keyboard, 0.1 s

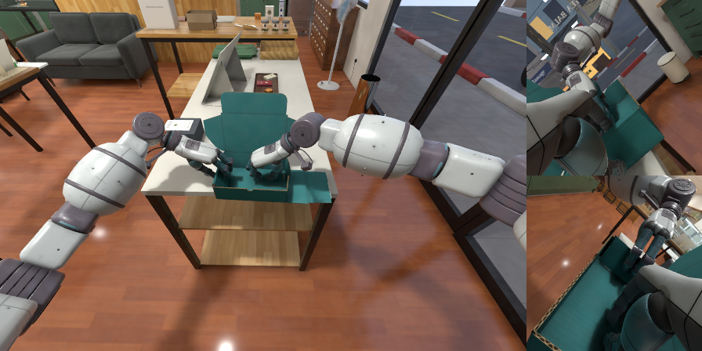R 6 550 505, -1 99 16, -100 -2 9, 19, tips 21 40 152, 29 76 153, 6 81 155. L -154 526 499, 31 94 14, -95 29 14, 27, tips 22 -36 153, 30 -84 155, 6 -82 155. Base. Head 0 47. Camera 1374, 0 73 68, 100 0 0

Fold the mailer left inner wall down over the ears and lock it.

R> z6 L> d1 r17 w1 x1 middle 0 1 0
